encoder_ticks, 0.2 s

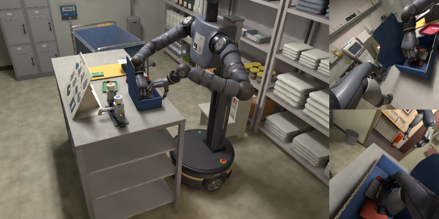R joints 56 19 -67 88 77 -65 -31, 499 49 879, 0 1 -100, 3 100 1, 53, tips 14 12 124, 21 80 125, 4 79 125, -12 79 122, -27 77 109. L joints 27 69 -22 119 78 -58 -1, 498 272 1006, 14 -11 -98, -78 59 -18, 52, tips 15 -13 124, 21 -80 126, 3 -81 125, -13 -81 122, -27 -83 109. Torso joints 707. Base. Camera 942 1464 1748, -32 -77 -55, -93 37 2
2690,2267,1290,3046,2920,1307,1691,53,14,12,124,21,80,125,4,79,125,-12,79,122,-27,77,109,2354,2833,1803,3406,2930,1393,2038,52,15,-13,124,21,-80,126,3,-81,125,-13,-81,122,-27,-83,109,707,0,0,2048

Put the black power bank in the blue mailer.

2688,2268,1290,3046,2920,1309,1689,57,14,9,124,21,83,125,4,82,125,-12,82,122,-27,79,109,2355,2832,1802,3406,2930,1392,2038,52,15,-13,124,21,-80,126,4,-81,125,-13,-81,122,-27,-83,109,707,0,0,2048
